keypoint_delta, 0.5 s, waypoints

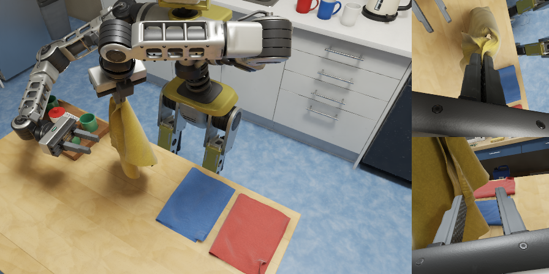R -316 656 596, 96 3 -28, -28 0 -96, 36. L -204 487 595, -21 91 35, 85 -1 53, 2. Base. Camera 1691, 1 72 69, 100 -1 0

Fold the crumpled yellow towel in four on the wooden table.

R497497508498489492498489501 L500489500496500498504500502 B500500500
